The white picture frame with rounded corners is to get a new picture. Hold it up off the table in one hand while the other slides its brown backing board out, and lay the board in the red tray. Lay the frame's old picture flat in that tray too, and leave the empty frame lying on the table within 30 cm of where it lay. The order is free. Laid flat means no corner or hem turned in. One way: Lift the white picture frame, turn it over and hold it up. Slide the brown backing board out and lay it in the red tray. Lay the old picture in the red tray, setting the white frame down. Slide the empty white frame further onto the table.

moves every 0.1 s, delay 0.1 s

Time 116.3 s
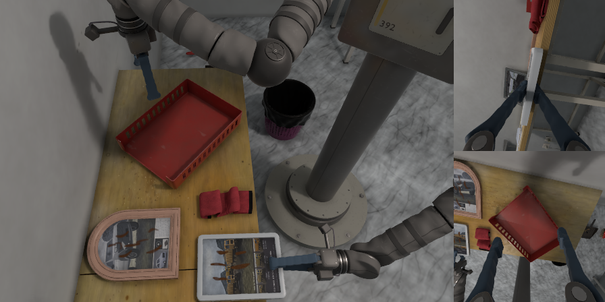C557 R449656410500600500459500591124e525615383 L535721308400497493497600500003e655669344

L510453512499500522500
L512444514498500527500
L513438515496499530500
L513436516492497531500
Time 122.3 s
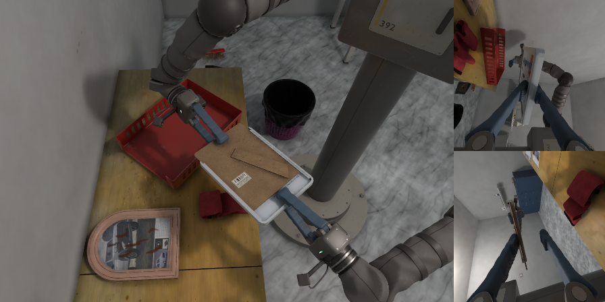C557 R501676372566518427488598514028e500594399 L535668334434491574506400493007e646651328

R503462497504499503500
R503461495504499503500
R504462495503499503500
R503472497
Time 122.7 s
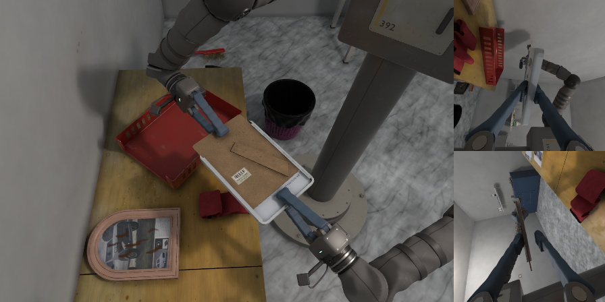C557 R502664371565524428485597518025e505582395 L535667334434489574507401492002e646651329

hold
R501493500501500500500
R500498500500500500475
hold
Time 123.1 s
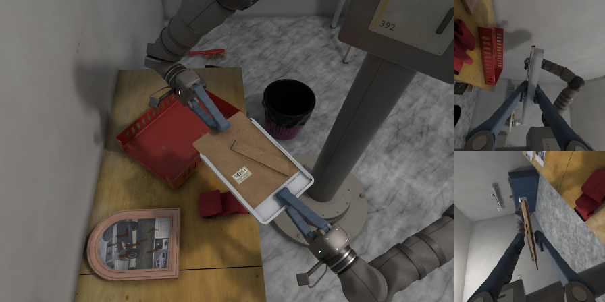C557 R503660371565526429484597520025e507578395 L535667334434488574508401491002e646651329

hold
R500500500500500500500
hold
hold
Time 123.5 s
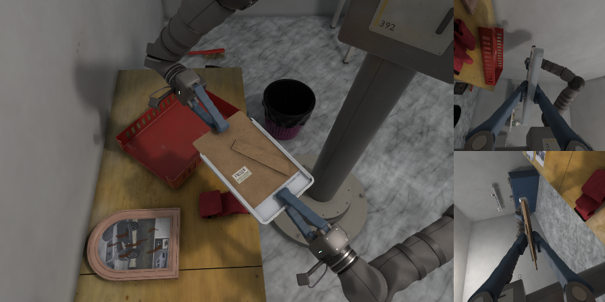C557 R503660371565525429483597519002e507578395 L535667334434488574508401491002e646651329

hold
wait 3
R492498509
R483496519
R472494531
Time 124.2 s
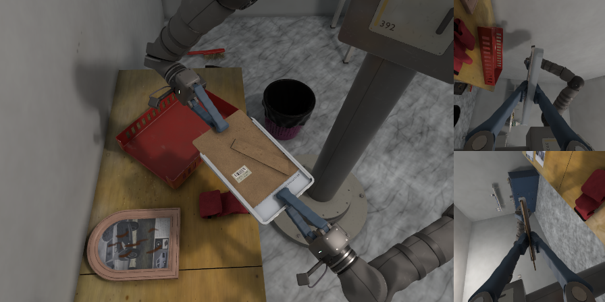C557 R501659373565526429484597520002e505578396 L535667334434488574508401491002e646652329

R465493539
R461492544
R458491548
R458491549
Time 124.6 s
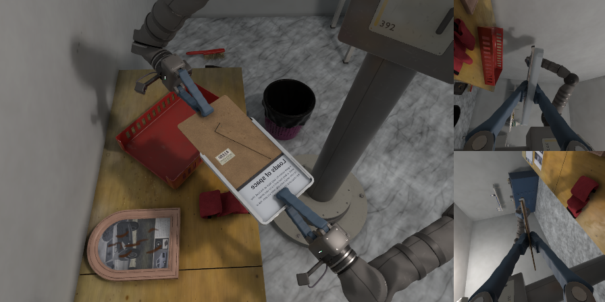C557 R489657385565525429484597519002e495576409 L535667334434488574508401491002e646652329

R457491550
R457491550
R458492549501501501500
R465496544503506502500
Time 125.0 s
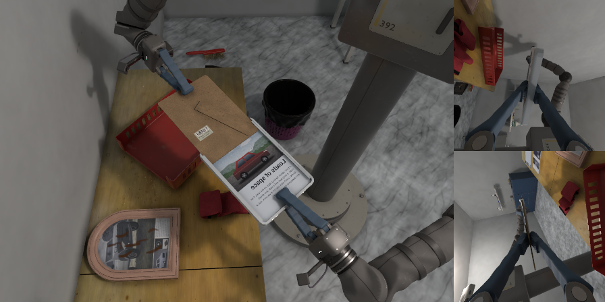C557 R475654400565526429483597520002e485576425 L535667334434488574507401491002e646651329

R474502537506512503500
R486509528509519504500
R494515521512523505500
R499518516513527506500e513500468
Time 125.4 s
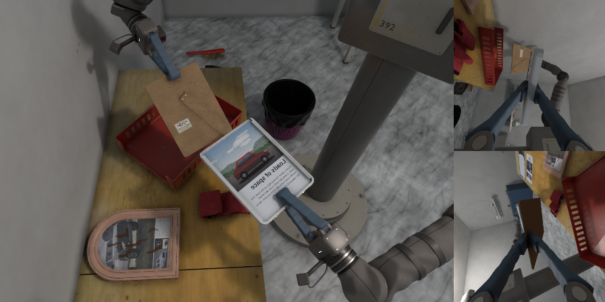C557 R469656411552534421484594530000e485576427 L535667334434488574508401491002e646651329

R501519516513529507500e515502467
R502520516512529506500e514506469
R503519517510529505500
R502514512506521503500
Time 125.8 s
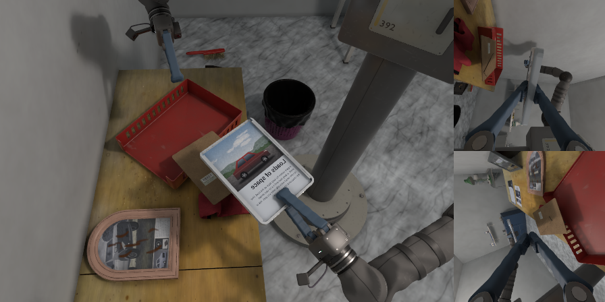C557 R469661415526546415488589545000e488576419 L535667334434488574508401491002e646651329

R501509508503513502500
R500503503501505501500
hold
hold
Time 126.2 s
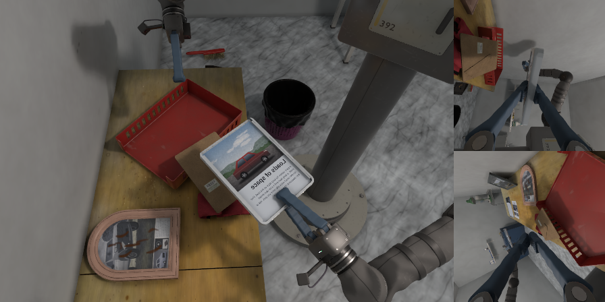C557 R469664417512550414494587550000e490579415 L535667334434488574508401491002e646651329

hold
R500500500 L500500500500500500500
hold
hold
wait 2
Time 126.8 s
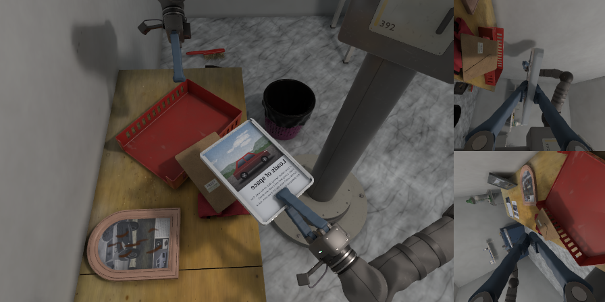C557 R469664417512550414494587550000e490579415 L535667334434489574507401491002e646651329

hold
R501513491499493501540
R503525483498485501540
R504536475497478501540
R504540473496475501540
R504541473496475501540
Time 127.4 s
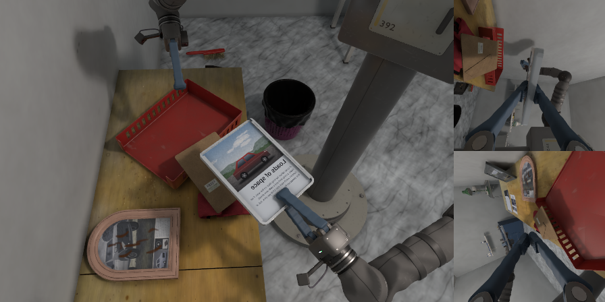C557 R470670413522549416487587547000e489584414 L535667334434489574507401491002e646651329

R504541473496475501535
R504541473497476502500
R505541474497477502500
R505541477498481502500
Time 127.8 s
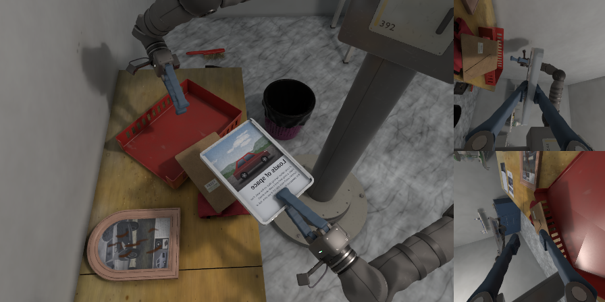C557 R471683405545545423475589537045e488597415 L535667334434489574507401491002e646651329

R506541480498486501500
R507541483499492501500
R507539485
R505528490
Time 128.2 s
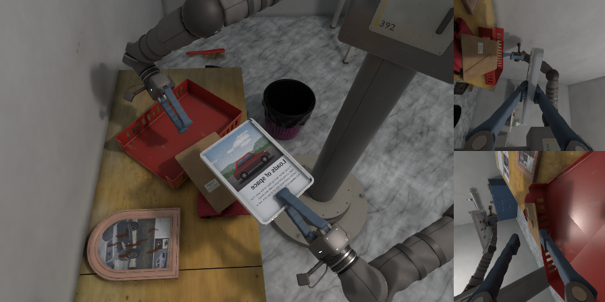C557 R473697397559544432467590529045e491614414 L535667334434489574507401491002e646651329

R503516495
hold
hold
hold
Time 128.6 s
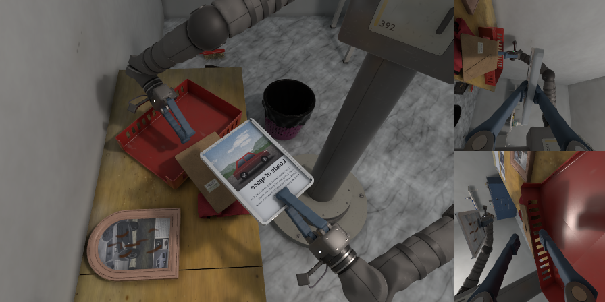C557 R475703396559544432467590529045e492617414 L535667334434489574507401491002e646651329

hold
R505504494500500500490
R510508488500500500485
R514510483
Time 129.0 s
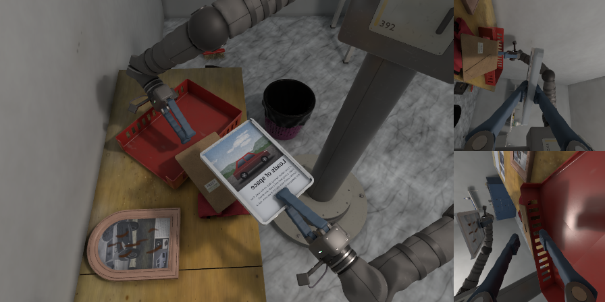C557 R475703395558544432467590529045e492618413 L535667334434489574507401491002e646651329

R515510483
R514509483
R513508485
R510505489
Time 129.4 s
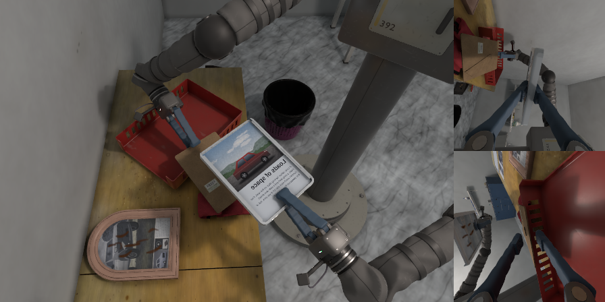C557 R480707389558544432467590529030e497620408 L535667334434489574507401491002e646651329

hold
R502501498
R500500499501500500470
hold
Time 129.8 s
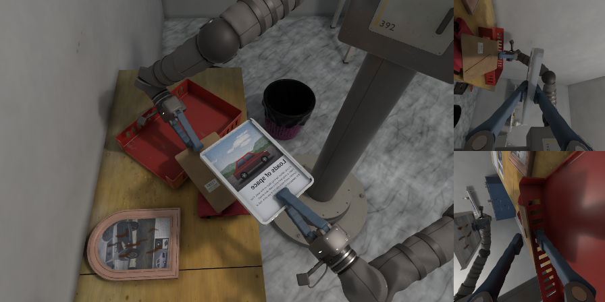C557 R482707387558544432467590529030e498620407 L535667334434489574507401491002e646651329

R500500500
hold
hold
hold
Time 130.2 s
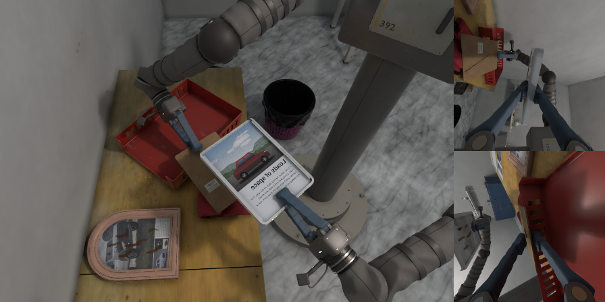C557 R482707387558545432467589530003e498620406 L535667334434489574507401491002e646651329

hold
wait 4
R502487498497501496500
R503475496495501492500
R504463495493501489500
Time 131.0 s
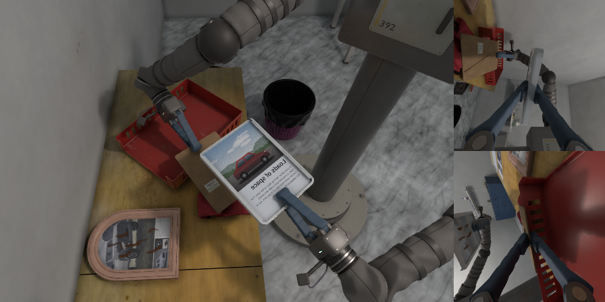C557 R482707387559544432467590530002e498620406 L535667334434489574507401491002e646651329

R503458496492500488500
R500454501493500490500
R496450506494501492500
R493450511496503495500
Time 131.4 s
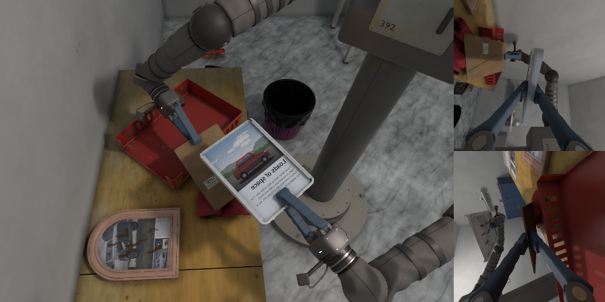C557 R483693387562531428479595523002e492609411 L535667334434489574507401491002e646651329

R491452515497506496500
R491463519499510497500
R492473522500515498500
R493484525502520499500e494476510
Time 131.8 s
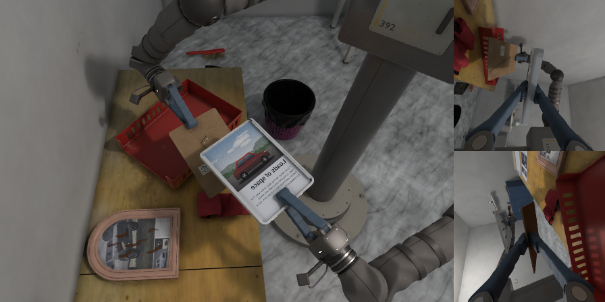C557 R480680390559527424484596522002e489599414 L535667334434488574507401491002e646651329

R493490528503524500500
R492494530504527500500
R493496532505527500500
R492497532505528500500
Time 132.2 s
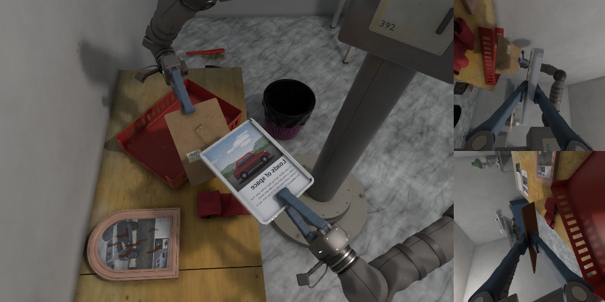C557 R477676400535530411491595528002e487591417 L535667334434489574507401491002e646651329

R492497533505528500500
R492497534505529500500
R492497534505529501500e497492508
R492497534506529501500e496489511
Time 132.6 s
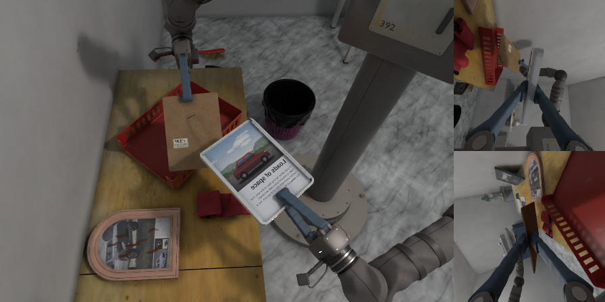C557 R475675409510535407499594535002e487589418 L535667334434489574507401491002e646651329

R493497534506529501500e496490511
R493497535505529500500e495488514
R493497533505527500500e495490512
R495498525503520500500
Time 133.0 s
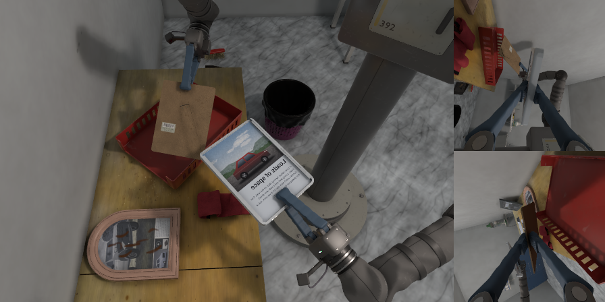C557 R472674419480540411510591539002e486586421 L535667334434489574507401491002e646651329

R497499514502511500500
hold
hold
hold
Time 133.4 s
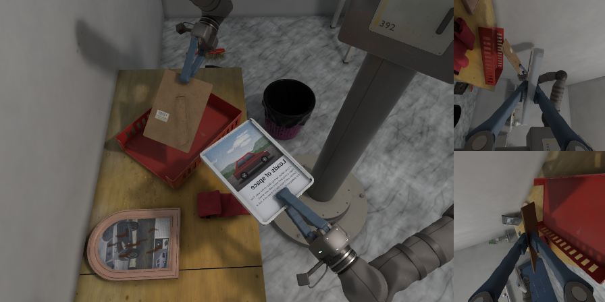C557 R471673426465543417517590540002e485585423 L535667334434489574507401491002e646651329

hold
R498517501
R497534503
R495549505
R494553507501501500500
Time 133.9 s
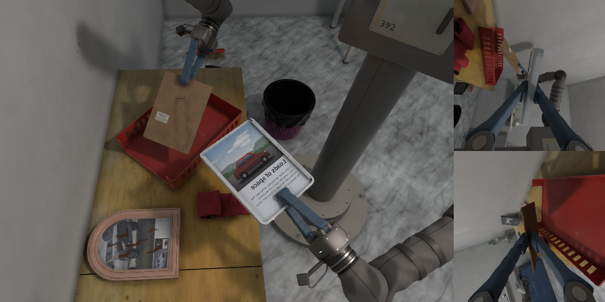C557 R470679426465543417517590539002e483592425 L535667334434489574507401491002e646651329

R497552509505501498500
R501550512510501496500
R505546515515500494500
R507541517518500492524
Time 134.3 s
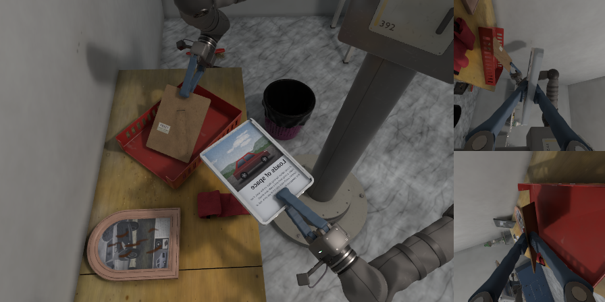C557 R469694428465546418518589542002e484604423 L535667334434489574507401491002e646651329

R506529514515500494500
R504516508509501496500
hold
R501504501503501499540
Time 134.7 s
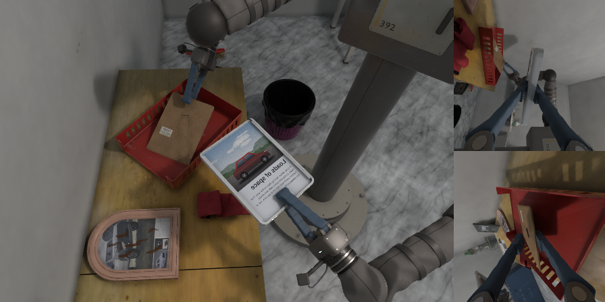C557 R471704433469561427524579556030e492616413 L535667334434489574507401491002e646651329

R499511497508500497500
R497520494515500493540
R497523491520500491540
R497522492523500490530
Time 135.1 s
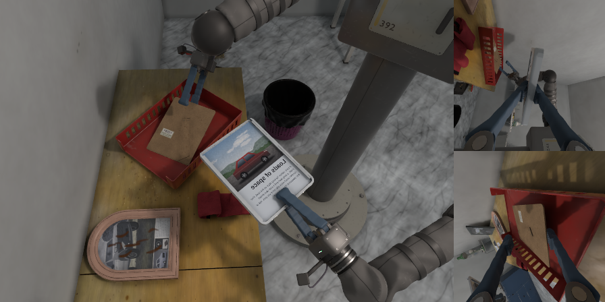C557 R471707432471567431526575561085e497618407 L535667334434489574507401491002e646651329

R497517494524501490500
R497514496524501490500
R498511498522501491500
R499509502521501492500
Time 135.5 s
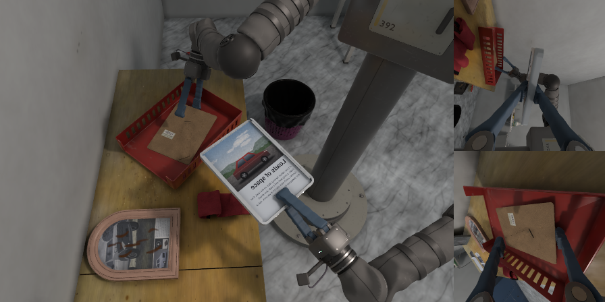C557 R470714430480584450533554577115e511621393 L535667334434488574507401491002e646651329

R502507507517500493500
R504505511513500495500e514500491
R504503511508500497500e506500496
Re503499498
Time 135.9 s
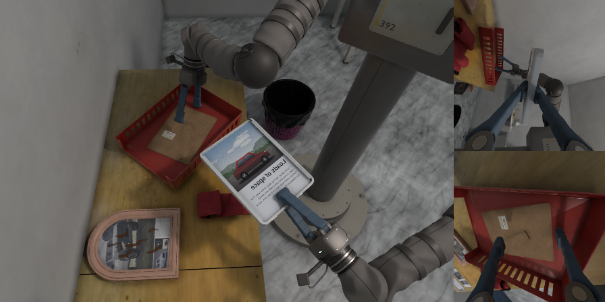C557 R470716431487594468537535586115e520622387 L535667334434488574507401491002e646651329

hold
R500500501501500500500
R500500500
hold
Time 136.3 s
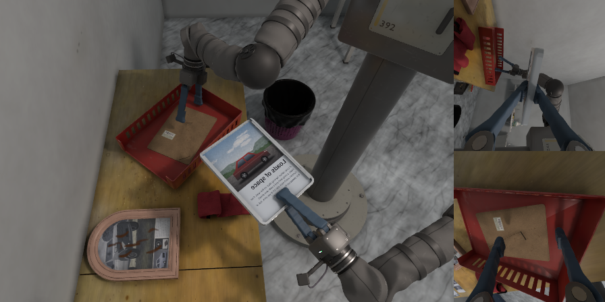C557 R471716433488595472537531587115e520621387 L535667334434489574507401491002e646651329

R500497500
R500479500
R500457499499500500465
R501441495497497500500
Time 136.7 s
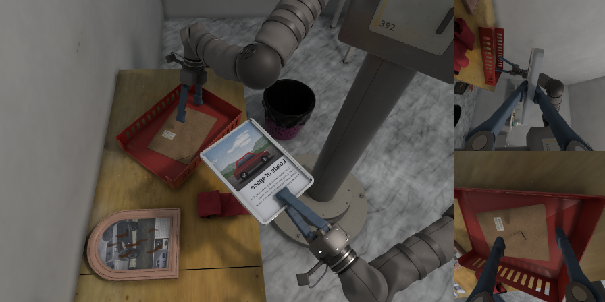C557 R471715433488595472537531588115e520621387 L535667334434489574507401491002e646651329

R503436491494494500500e486442498
R504444486489490501500e479441506
R506453480485486501500e473443514
R507462474481482502500e468445523
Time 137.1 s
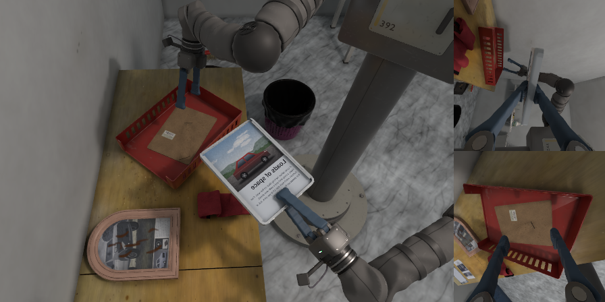C557 R471697431488594467533535588082e517605385 L535667334434488574507401491002e646651329

R508466469478479502500
R509468466475477503500
R509469465474476502500
R510469465474475502500
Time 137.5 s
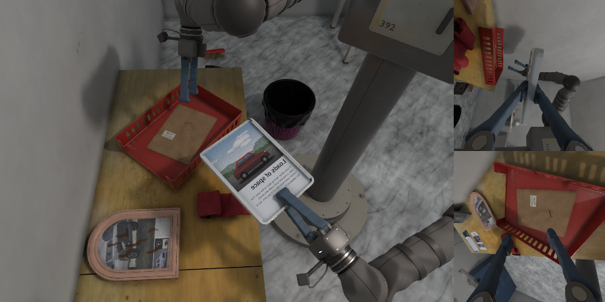C557 R474685422495584446514554583080e507588393 L535667334434489574507401491002e646651329

R511469465475475500470
R511468463476474498500
R512466462476473496500
R512465462477472495500
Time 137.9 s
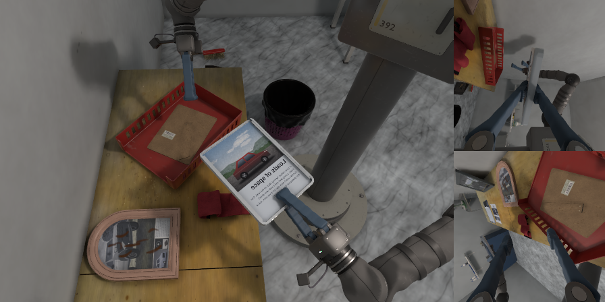C557 R478675410516564424492577563078e496573409 L535667334434489574507401491002e646651329

R513464463478472493500
R513465463479471492500
R514466463480472491500 L500500500500500500507
R516470463482474492500
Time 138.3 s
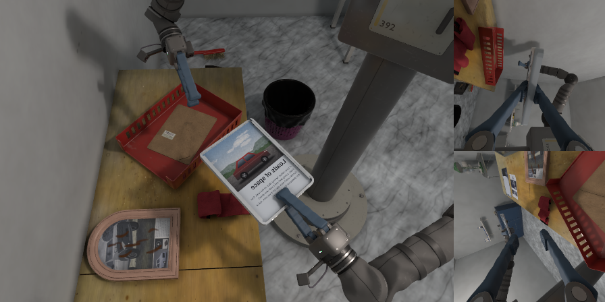C557 R482665399540545420483589542050e492568417 L535667334434489574507401491002e646651329

R519477463486479493500e498506500
R525490461490485496500e509513475 L500499500
R529501461e518515461
R524506471e516512466
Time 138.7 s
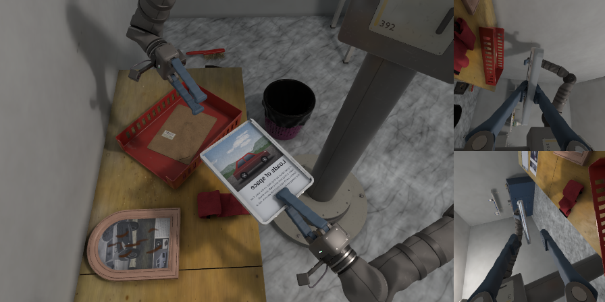C557 R487657387563528427482596522050e490569419 L535667334434489574507401492002e646651329

R515505483499499499500
hold
hold
hold
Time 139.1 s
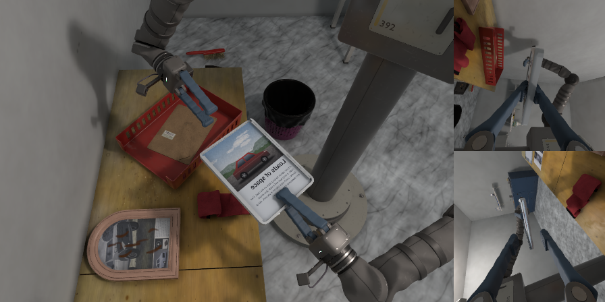C557 R494658380565526429483597519050e495572411 L535667334434489574507401492002e646651329

hold
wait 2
R512504487
R523507473
R534510461499500500500
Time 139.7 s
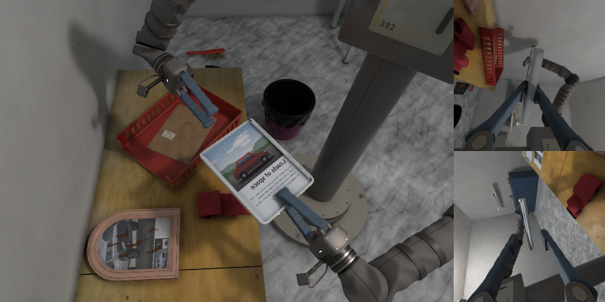C557 R495659379565526429483597519050e495572410 L535667334434489574507401492002e646651329

R538512456e534512456
R539513457e539516454
R537515459e541520455
R527520470e530524467
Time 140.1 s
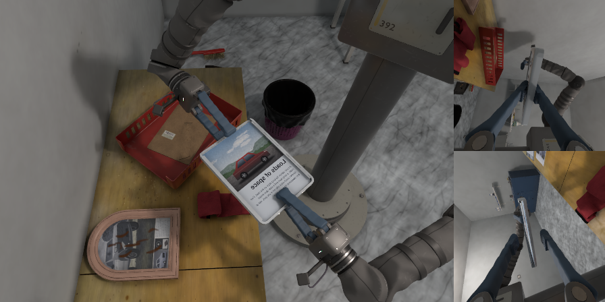C557 R507663365565525429483597519050e505575398 L535667334434489574507401492002e646651329

R515525483500500499500e517528480
R505529494e505531490
R500530500e499531496
R495523507
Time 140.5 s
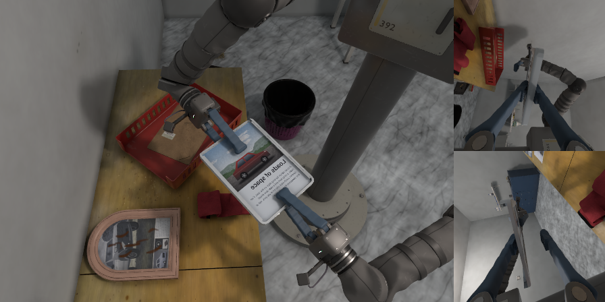C557 R512670360566525429484597518050e512583389 L535667334434489574507401492003e646651329

R489514513 L500499500501500501500
R485506518 L500499500
R483503520
R482502520
